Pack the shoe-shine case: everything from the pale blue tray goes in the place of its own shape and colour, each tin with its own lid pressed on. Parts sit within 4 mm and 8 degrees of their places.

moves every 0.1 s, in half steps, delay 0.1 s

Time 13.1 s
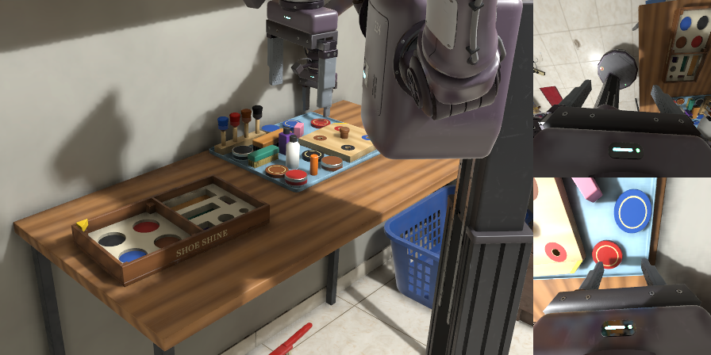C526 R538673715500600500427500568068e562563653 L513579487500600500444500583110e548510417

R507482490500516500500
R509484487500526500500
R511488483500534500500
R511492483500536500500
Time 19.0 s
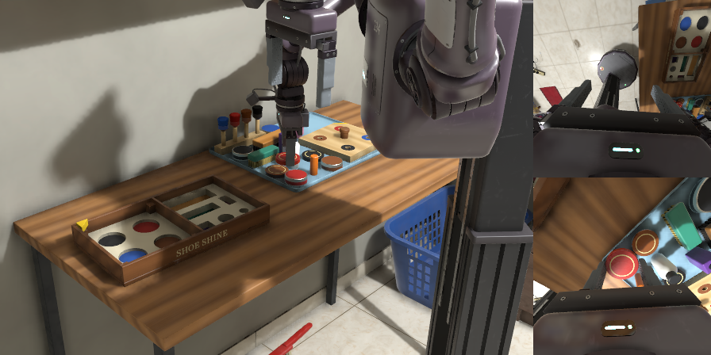C526 R515667613500600500489500599058e566561653 L513579487500600500444500583110e548510418

R502510498
hold
hold
hold
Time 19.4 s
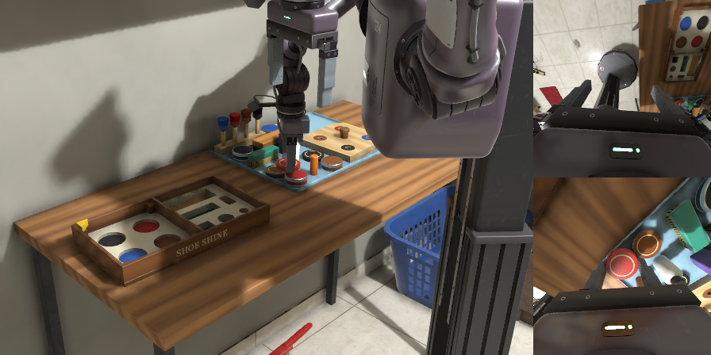C526 R515668613499600500489499599058e565561653 L513579487500600500444500583110e548510418

R502498500
hold
hold
R518506501
R530512502
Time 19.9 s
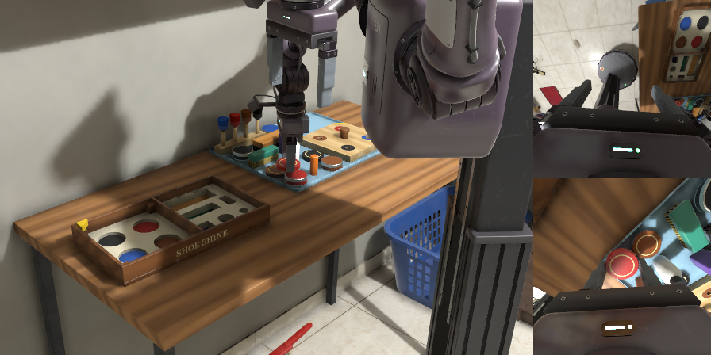C526 R515668613499600500489500599058e566560653 L513579487500600500444500583110e548510418

R528516502e514500499
R520518501
R510518499
R504518498
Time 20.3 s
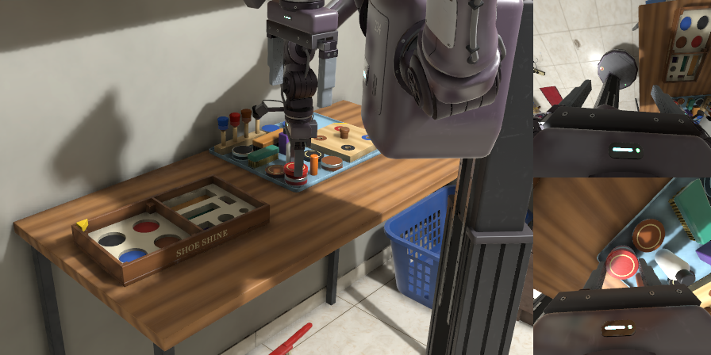C526 R520672614499600500489499599058e568560653 L513579487500600500444500583110e548510418

R502516498
R500512498
R502510496
hold
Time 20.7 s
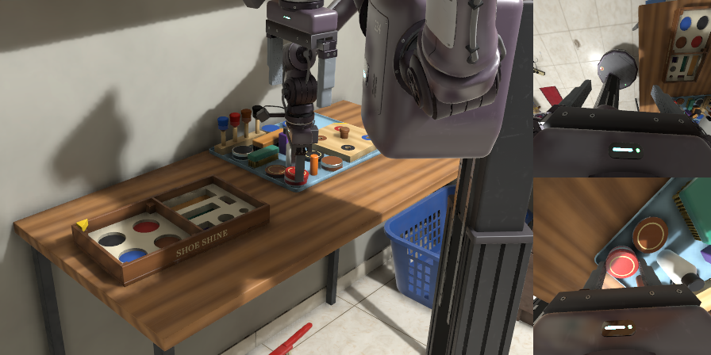C526 R520675614499600501489499599058e566561653 L513579487500600500444500583110e548510418

hold
hold
R502494498
R502482498
R502472498
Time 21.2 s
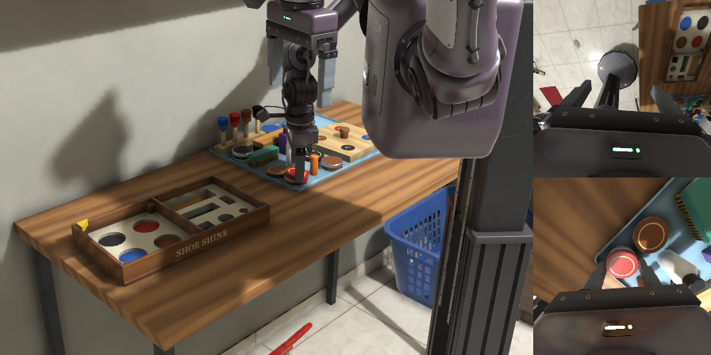C526 R521674614499600501489499599058e567560653 L513579487500600500444500583110e548510418

R502468496
R502476496
R502488498
R500494500498500500500
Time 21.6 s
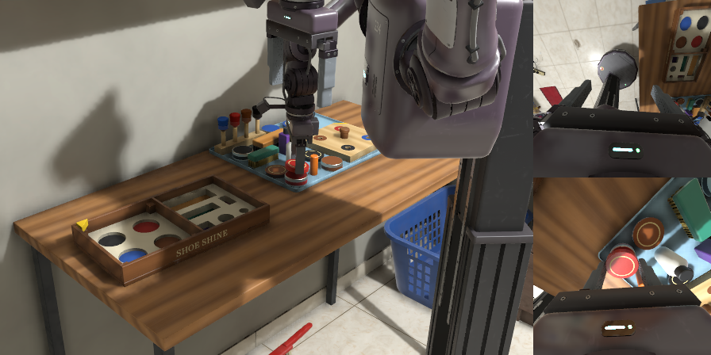C526 R521669614499600501488499599058e570559653 L513579487500600500444500583110e548510418

hold
hold
hold
R496500498502500496500
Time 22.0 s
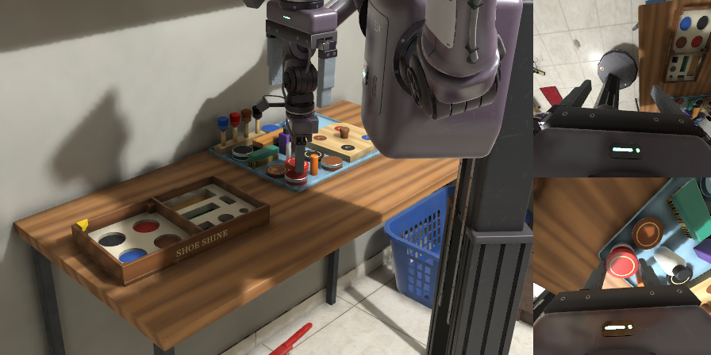C526 R520669614500600499488500599058e571559652 L513579487500600500444500583110e548510418

R486500497505500490500
R478494498503500484500
R476486496501500482500
R484492497
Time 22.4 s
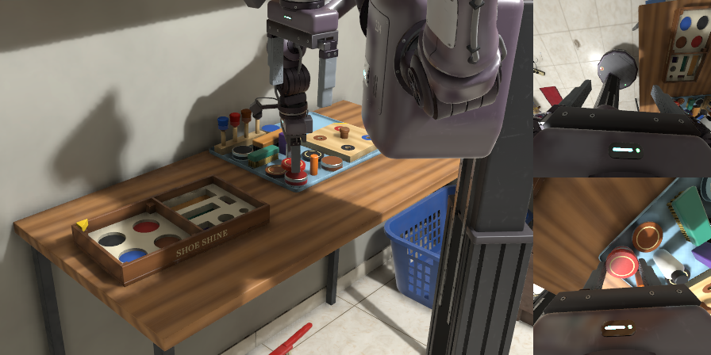C526 R517668614508600501489500599058e559564654 L513579487500600500444500583110e548510418

R496504498502500496500
hold
R504502498
R502500498
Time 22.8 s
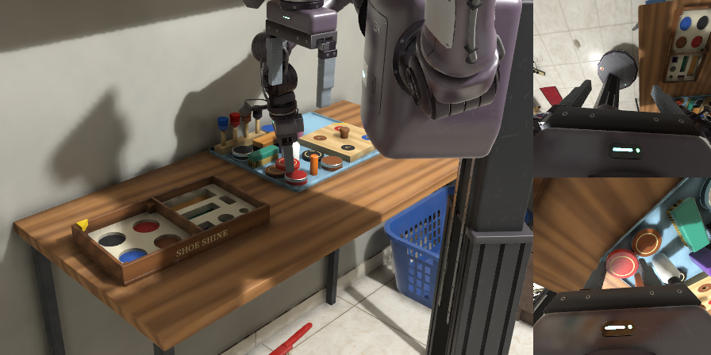C526 R515668614512599502488499599058e557565654 L513579487500600500444500583110e548510418

hold
hold
hold
R518504499
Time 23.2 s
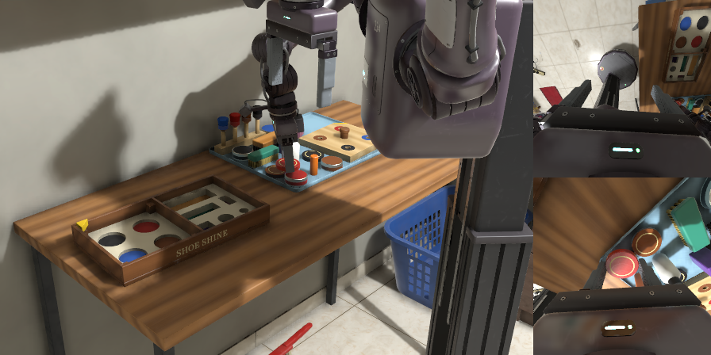C526 R515668614512599502488499599058e557565654 L513579487500600500444500583110e548510418

R532512500
R528516500
R518518501
R510520501
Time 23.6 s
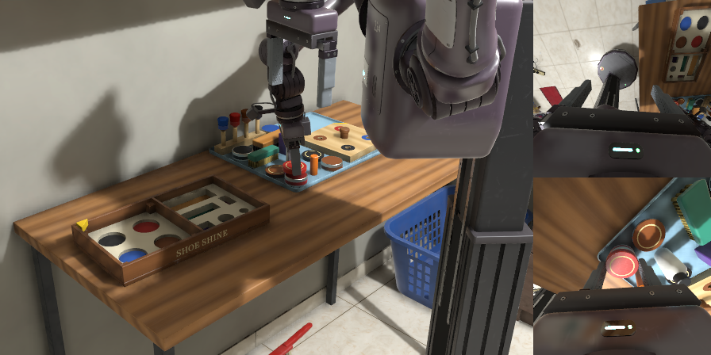C526 R520671614512599502488499599058e559564654 L514579487500600500444500583110e548510418

R502520498
R500516498
R502510498
R502504498
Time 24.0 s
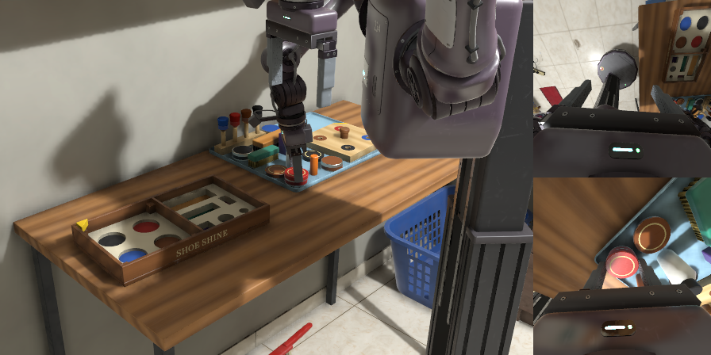C526 R520675614512599502488499599058e558565654 L513579487500600500444500583110e548510418

R502502498
hold
hold
R502502498500500500510
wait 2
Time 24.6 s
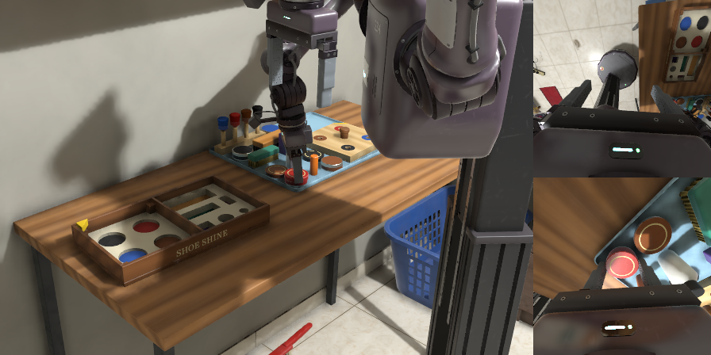C526 R520676614512599502488499599058e557565654 L513579487500600500444500583110e548510418

hold
hold
hold
R502488498
